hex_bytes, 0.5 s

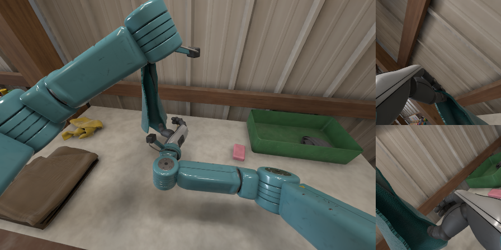R -76 368 420, -54 18 83, 84 0 54, 38, tips 15 20 124, 21 73 125, 4 73 125. L -121 134 454, -28 79 55, 28 62 -73, 0, tips 14 -38 126, 21 -50 125, 5 -50 126. Base. Head -5 42. Camera 579, 0 67 74, 100 0 0

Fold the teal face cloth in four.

80C81B8EF8008008009C2800800800800800800800800800800800800800800800FFF800800800800800800800800800800800800800800
